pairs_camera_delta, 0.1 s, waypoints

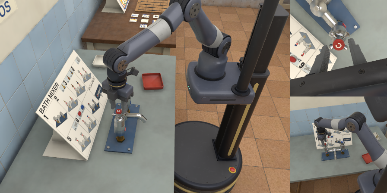R -104 45 1017, -3 75 66, 87 35 -36, 40. Base. Camera 1732, 2 -75 -66

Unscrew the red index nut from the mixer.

position x=-1 y=+11 z=+10 rotation rx=+0.0 ry=-0.1 rz=+0.0 | base forward=+0 left=+0 turn_left=+0.0
